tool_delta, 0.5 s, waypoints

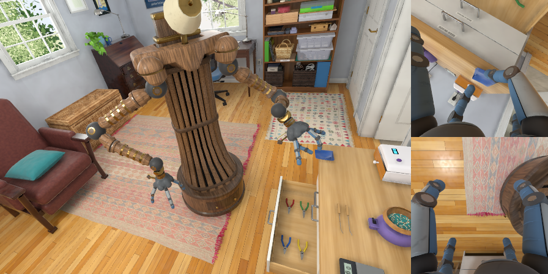R -431 1116 946, 0 100 0, 92 0 39, 195, tips 0 -110 179, 109 0 179, 0 109 179, -109 0 179. L 462 815 891, 55 65 -52, -45 76 47, 38, tips 0 29 179, 146 0 158, 0 -29 179, -146 0 157. Camera 1632, -9 58 81, 99 16 0

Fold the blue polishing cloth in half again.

R500500500500500500500t500500500i500500500m500500500r500500500 L505517504529475480501t500501500i500500500m500500500
